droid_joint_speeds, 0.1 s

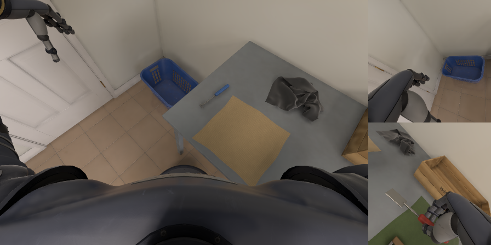R joints -49 12 103 102 80 -91 -45, -38 -634 134, 0 0 -100, 88 -47 0, 10, tips 15 34 124, 20 60 125, 4 58 125, -13 56 122, -28 57 109. L joints 41 53 -4 118 56 -107 26, 495 357 308, 0 0 -100, -100 0 0, 96, tips 15 12 123, 21 -106 124, 4 -106 125, -13 -107 122, -28 -104 102. Torso joints 710. Base. Head 0 66. Camera 110 0 598, 41 0 -91, 0 -100 0

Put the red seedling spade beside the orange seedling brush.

[0.16, 0.08, 0.29, -0.52, -0.27, -0.16, -0.33, 1.00, 0.000, 0.000, 0.000, 0.000, 0.000, 0.000, 0.000, 0.000, 0.000, 0.000, 0.000, 0.000, 0.000, 0.000, 0.000, 0.01, -0.01, -0.02, 0.00, -0.01, 0.00, 0.01, 0.00, 0.000, 0.000, 0.000, 0.000, 0.000, 0.000, 0.000, 0.000, 0.000, 0.000, 0.000, 0.000, 0.000, 0.000, 0.000, 0.003, 0.000, 0.000, 0.00, 0.00, 0.00]
